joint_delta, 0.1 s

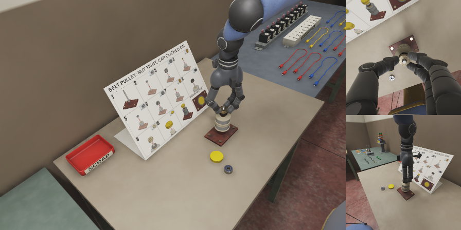R joints 141 42 -129 129 -67 27 -68, 592 -242 139, 1 0 -100, -55 -84 0, 19, tips 0 -21 177, 15 20 178, -15 20 178. Torso joints 540. Base. Camera 277 385 743, 49 -55 -67, -78 -62 -7

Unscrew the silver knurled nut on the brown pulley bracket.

R507498489502511502257485t500516494i500490497m500488496 B500500500
